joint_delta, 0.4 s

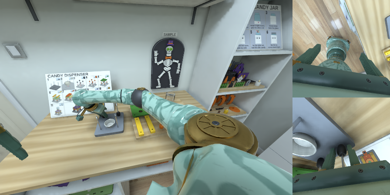R joints 87 34 -79 67 96 -119 -32, 634 -352 39, 9 -40 -91, 98 21 0, 33. L joints 141 15 -100 98 161 -105 111, 412 18 285, 0 0 -100, 0 -100 0, 110. Torso joints 262. Base. Head -60 32. Camera 144 -77 479, 43 -73 -53, -86 -51 0

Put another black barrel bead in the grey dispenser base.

R557507506514577416536500 B500500500
